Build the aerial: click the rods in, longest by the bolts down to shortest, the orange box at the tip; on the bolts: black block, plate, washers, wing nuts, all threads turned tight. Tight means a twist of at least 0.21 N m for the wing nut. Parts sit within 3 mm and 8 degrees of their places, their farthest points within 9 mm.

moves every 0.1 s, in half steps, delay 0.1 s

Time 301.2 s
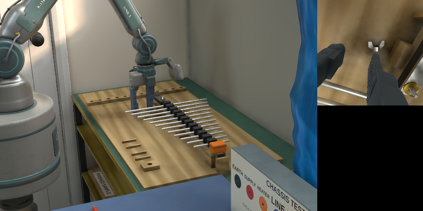C519 R480660710500600501590499543041e430516693

hold
hold
hold
R498506503500506500500
R496516507499510502500
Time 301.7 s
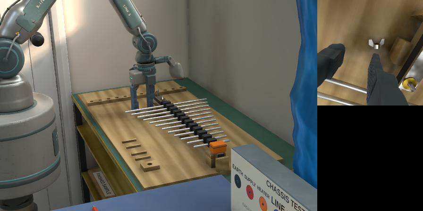C519 R480658710500600500590499543041e429515693

R496522507499510502500
R495520504500506500500
R496516502
R497514501500502500500
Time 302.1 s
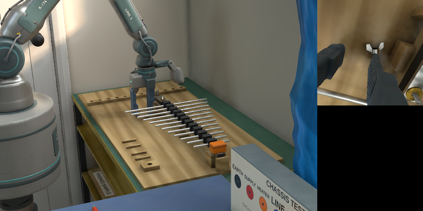C519 R480663711500600500593500538041e432518694

hold
hold
R499502497
R502500494
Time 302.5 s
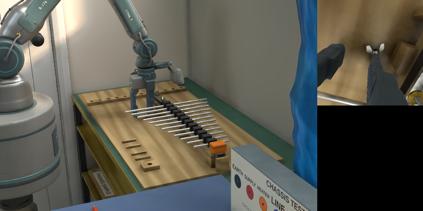C519 R479663711499600500593500537041e432518695

R504500493
R506500492
R504502491
R504504491
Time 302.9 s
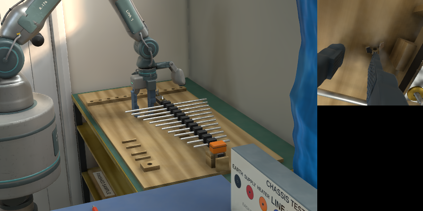C519 R481663710500600500593500537041e433519694

R504506491
R504506491
R503496492
R504482493
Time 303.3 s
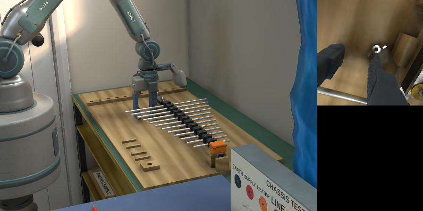C519 R482664708499600500593501537041e434519693

R503468495
R501466496
R498476499
hold
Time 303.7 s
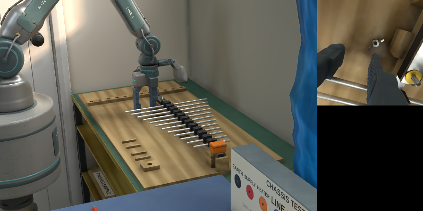C519 R482659707500600500593500537041e432517692

hold
hold
hold
R499494502500514500484
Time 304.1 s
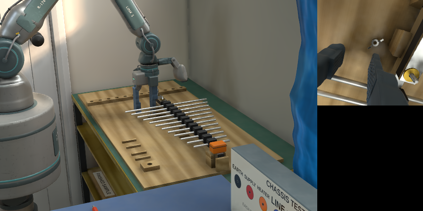C519 R482659707500600500593500537041e431516692

R499492504498532499500
R499490509499554497500
R497490512501570498500
R497490512500580500500
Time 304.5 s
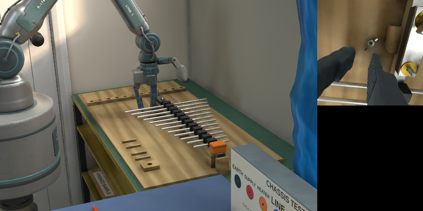C519 R482658709500600500599500512025e430516692

R497488512500582500500
R497488512500582500500
R497490512501578498500
R499496509500560500500
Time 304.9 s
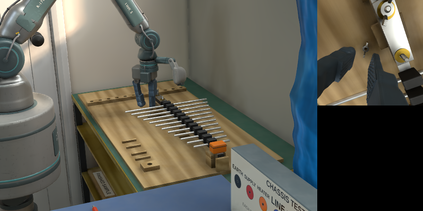C519 R482656711500600500590500456025e429515693

R498502506500538500500
R499504502500518500500
hold
hold
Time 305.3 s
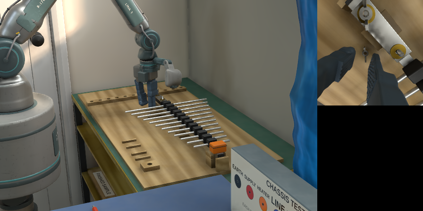C519 R482656713500600500577500436025e429515694

hold
R497512498
R497526498
R497536498
R498534499
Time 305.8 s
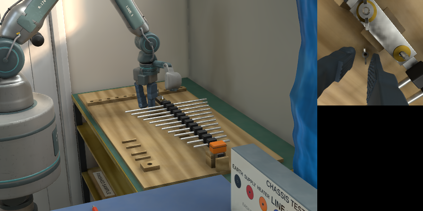C519 R482659712500600500577500436025e431517695

R497530501
R493524503
R487512508
R481504514
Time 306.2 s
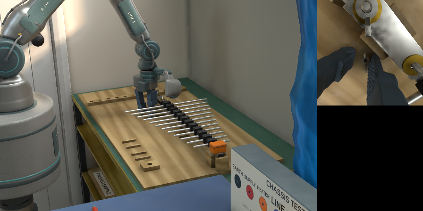C519 R481666713500600500577500436025e434521696

R477500516
R481496514
R488480507
R498460499
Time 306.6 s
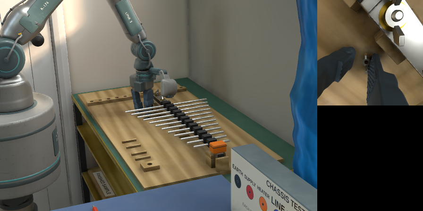C519 R478666716500600500577500436025e433520698

R503446495
R502450497
R500468500
hold
